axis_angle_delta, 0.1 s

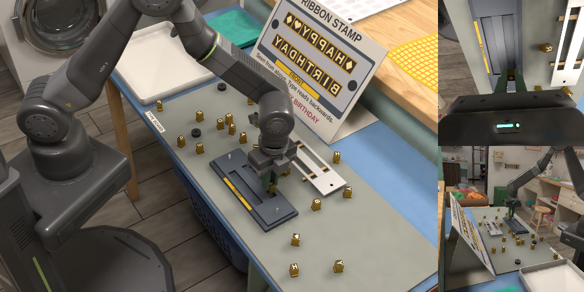R 284 -479 72, -1 0 -100, 92 -40 0, 15. Base. Camera -471 -849 1072, 57 39 -72, 56 -83 -1

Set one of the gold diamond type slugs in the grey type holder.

position: 0.1 -0.1 -0.3; rotation: -0.55 0.04 -0.83 0.1; gripper: 0.0
base: 0.0 0.0 0.0
